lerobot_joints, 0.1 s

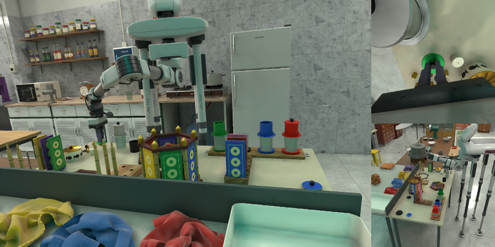R joints 18 102 107 124 89 69 -40, 331 -387 61, 0 0 -100, 99 -17 0, 13. Torso joints 645. Base. Camera 1581 83 416, -97 -2 -24, 0 100 -8
{"j1.pos": 18.4, "j2.pos": 102.2, "j3.pos": 107.0, "j4.pos": 123.6, "j5.pos": 88.9, "j6.pos": 69.4, "j7.pos": -40.3, "grip.pos": 12, "t1.pos": 645.1, "forward.pos": 0.0, "left.pos": 0.0, "turn_left.pos": 0.0}

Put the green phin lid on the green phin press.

{"j1.pos": 11.4, "j2.pos": 106.3, "j3.pos": 101.5, "j4.pos": 126.4, "j5.pos": 83.1, "j6.pos": 71.6, "j7.pos": -35.4, "grip.pos": 8, "t1.pos": 645.1, "forward.pos": -0.1, "left.pos": 0.0, "turn_left.pos": 0.0}
